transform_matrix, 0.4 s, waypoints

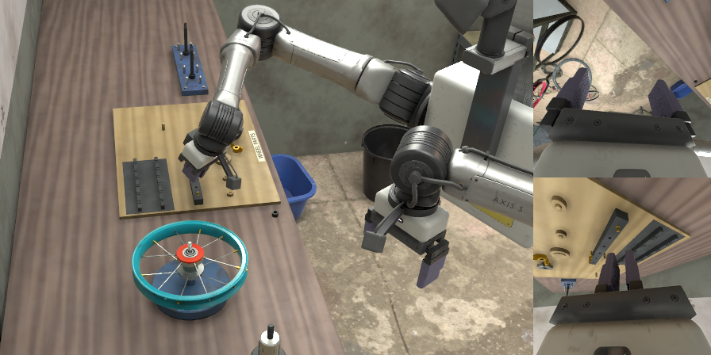R 464 -449 937, 9 -42 -90, 98 21 0, 13. L 500 136 1140, 0 0 -100, 0 -100 0, 94. Base. Camera 1157 561 1830, -54 -60 -60, -77 64 5
right matrix: -0.185 0.979 0.089 0.464 0.882 0.205 -0.424 -0.449 -0.433 0.000 -0.901 0.937; gripper: 0.013
left matrix: 1.000 0.000 0.000 0.500 0.000 -1.000 -0.001 0.136 0.000 0.001 -1.000 1.140; gripper: 0.094
base: 0.000 0.000 0.000

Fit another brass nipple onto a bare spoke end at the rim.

right matrix: -0.163 0.979 0.121 0.464 0.797 0.203 -0.569 -0.447 -0.582 0.004 -0.813 0.900
